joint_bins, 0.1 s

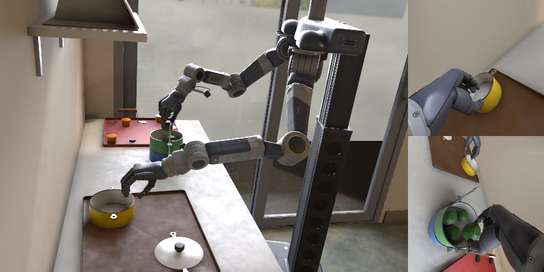R joints 8 49 -56 77 36 -66 -18, 565 50 156, 23 -13 -96, 47 88 0, 25, tips 15 19 124, 15 73 125, 7 45 62, -10 42 56, -22 41 51. L joints 74 45 -69 62 68 -28 -31, 592 496 86, 37 3 -93, -93 -7 -37, 24, tips 15 -27 124, 21 -67 126, 4 -66 125, -13 -67 122, -28 -69 109. Torso joints 673. Base. Camera 353 1508 706, 4 -93 -37, -99 -7 9

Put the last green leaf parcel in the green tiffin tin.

124 131 130 119 130 132 125 27 128 128 128 128 128 128 128 128 128 128 128 128 128 128 128 128 128 128 128 128 128 128 64 128 128 128 128 128 128 128 128 128 128 128 128 128 128 128 128 128 128 128
